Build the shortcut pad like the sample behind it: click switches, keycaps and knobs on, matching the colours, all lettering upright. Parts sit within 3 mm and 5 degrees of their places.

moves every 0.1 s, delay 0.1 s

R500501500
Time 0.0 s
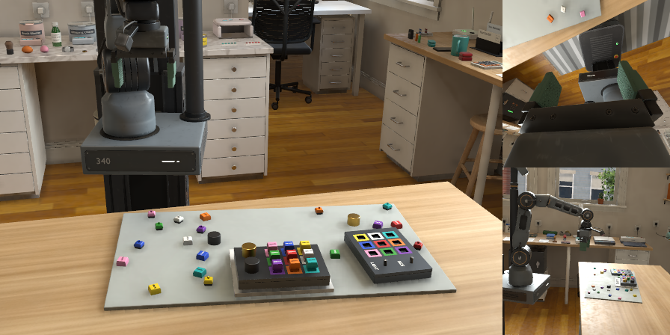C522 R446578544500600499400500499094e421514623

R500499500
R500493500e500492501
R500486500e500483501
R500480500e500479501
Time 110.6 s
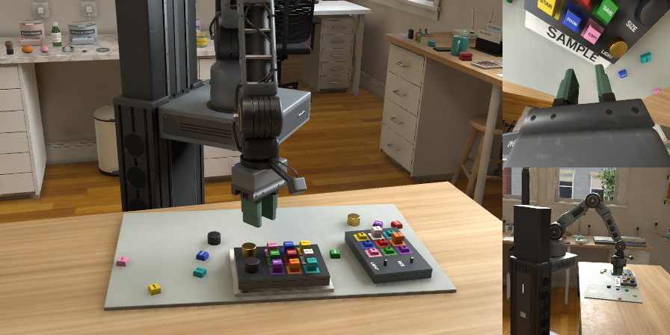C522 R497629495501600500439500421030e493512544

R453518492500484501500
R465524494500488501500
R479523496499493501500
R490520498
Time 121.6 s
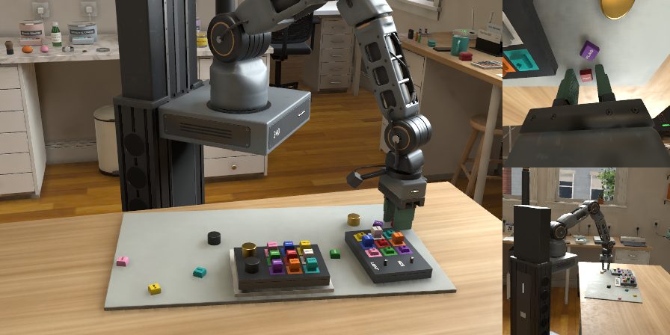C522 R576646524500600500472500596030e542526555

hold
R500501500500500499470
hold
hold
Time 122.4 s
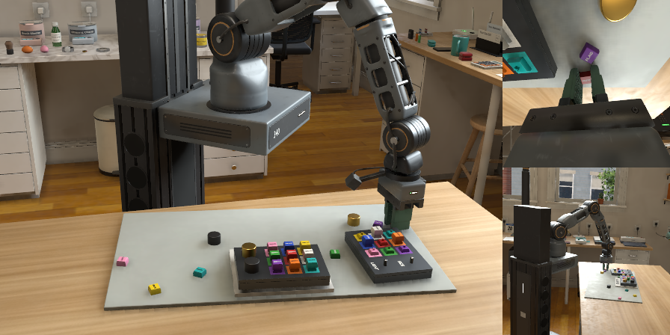C522 R576646524501600500472501596017e542526555

hold
R500492500500499500500
R500483499500497500500
R498478496500488500500
R496478493500477501500
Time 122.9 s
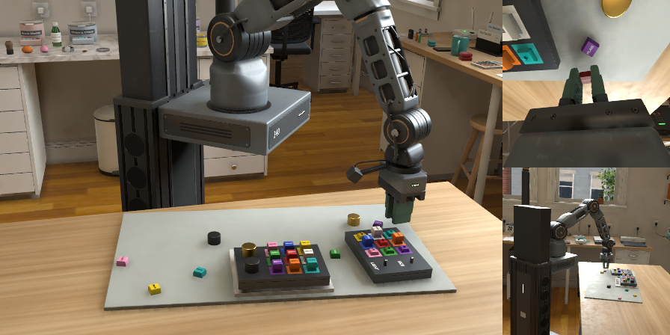C522 R576639523501600500464501593017e540522557

R495483490500469501500
R495490489500465500500
R495494489500464500500
R495496489500463500500
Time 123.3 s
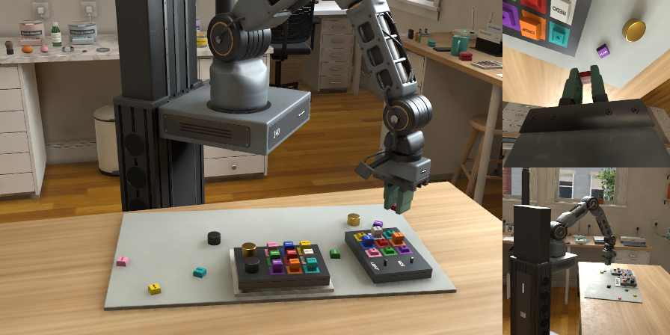C522 R573633519501600500423501563017e537518557

R494497488500463500500
R495498488500464500500
R495499488500463500500
R494500489500463500500
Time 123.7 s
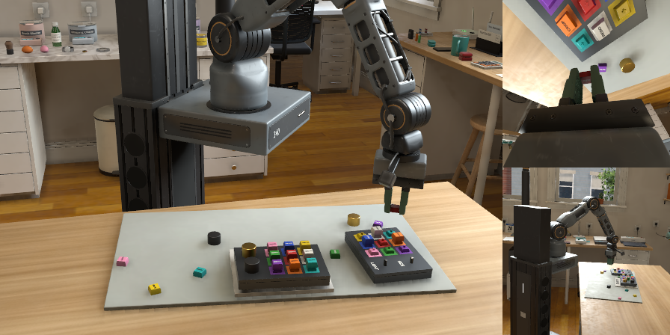C522 R571632514501600500401501512017e535519555

R494501489500463500500
R495501489500464500500
R495501489500464500500
R495501488499463500500
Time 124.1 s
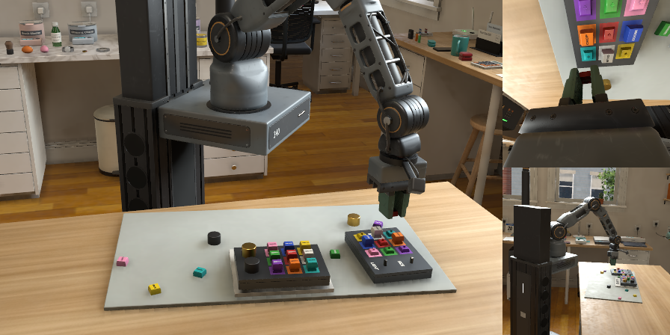C522 R568632509500600500409501458017e533520552

R494501488499463500500
R494502489500463500500
R495502489500463500500
R495503488500463500500
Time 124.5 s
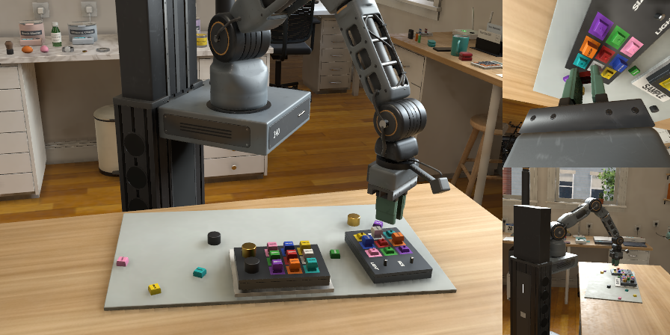C522 R566632504500600500446500416017e531521550

R495503488500463500500
R495503489500464500500
R495504490499468500500
R496505492499473500500
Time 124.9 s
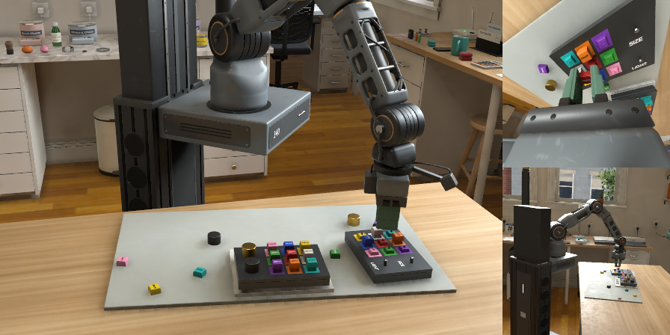C522 R564633499500600499497499400017e530523547

R497505494500481500500
R498505496500487500500
R499505498500493500500
R500504499500497500500
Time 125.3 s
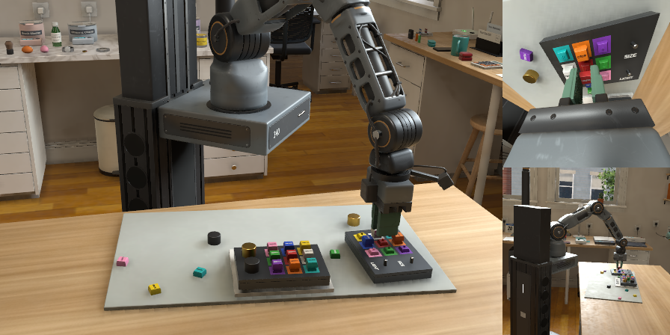C522 R563635497500600499518499402017e530525546

hold
hold
hold
R500505500
R500508500
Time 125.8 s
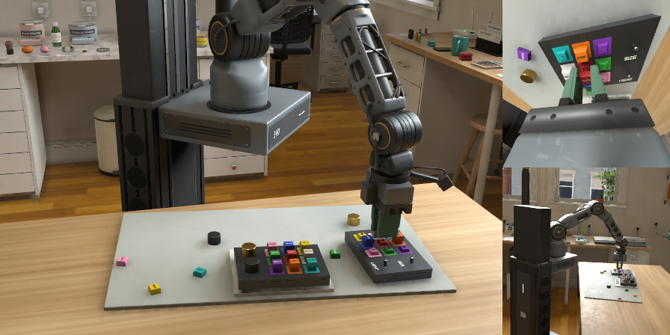C522 R563636497500600499519499402017e530526545

R500508500
R500507500
hold
R500504500
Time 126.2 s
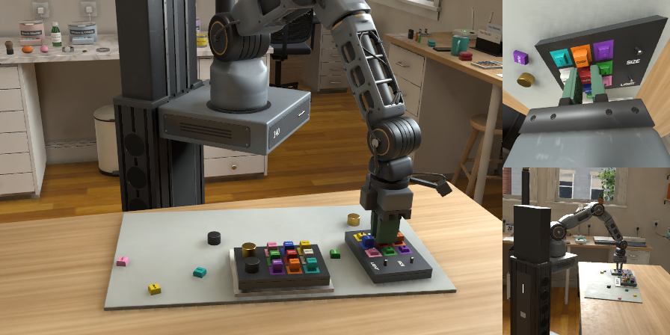C522 R563638497500600499519499402017e531527545

hold
hold
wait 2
R500507500
R500511500
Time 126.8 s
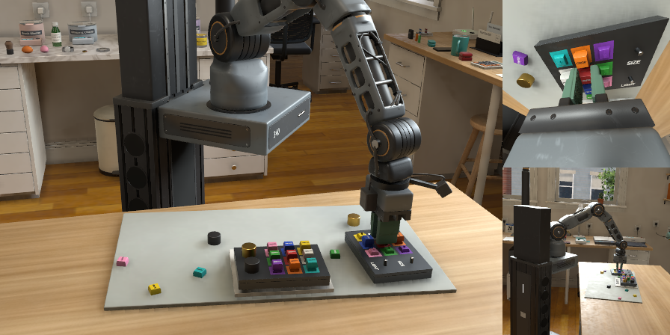C522 R563638497500600499519499402017e531528545

R500513500
hold
R499507500
R499501500
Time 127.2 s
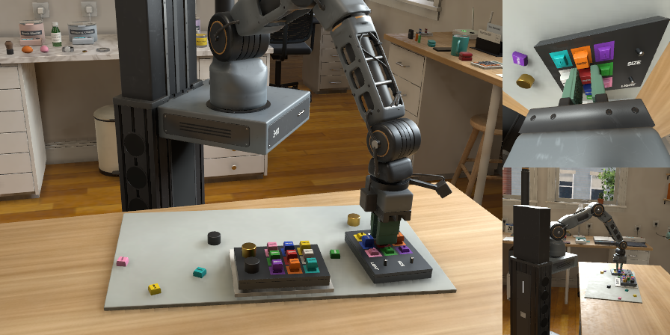C522 R563639497501600499519499402017e531528545

R499499500
hold
R500498499
hold
